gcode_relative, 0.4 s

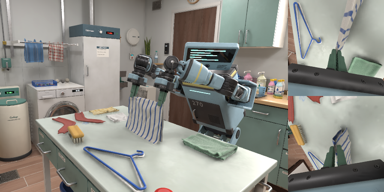R 672 -118 1060, 30 -2 -95, -95 5 -30, 8. L 686 127 1061, 29 1 -96, -95 5 -29, 2. Base. Camera 1402 835 1300, -64 -74 -20, -76 65 3

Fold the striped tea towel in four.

T1 G91 G1 X27.1 Y0.5 Z20.6 A-0.3 B-5.6 C2.4 S8.5
T2 G91 G1 X16.9 Y-0.1 Z19.8 A0.2 B-5.6 C2.2 S3.0
